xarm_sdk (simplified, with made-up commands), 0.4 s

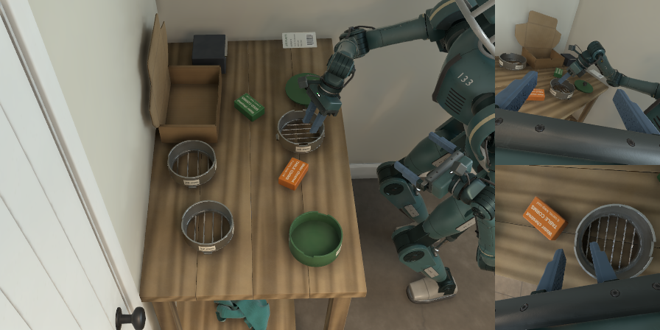R 515 3 118, 38 20 -90, 30 -95 -9, 36. L 308 286 316, 56 -83 -7, -81 -56 13, 110. Base. Camera 762 1190 1515, -3 -60 -80, -100 8 -3
right.set_servo_cartesian([514.6, 3.2, 117.5, -174.6, -24.9, 15.5])
right.set_gripper_position(279)
left.set_servo_cartesian([307.6, 286.4, 315.6, 119.5, -81.3, 5.0])
left.set_gripper_position(850)
base.move(0.0, 0.0, 0.0)

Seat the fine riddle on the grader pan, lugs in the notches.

right.set_servo_cartesian([521.1, 21.6, 91.1, -179.5, -21.0, 11.7])
left.set_servo_cartesian([307.6, 286.4, 315.8, 119.3, -81.3, 5.1])
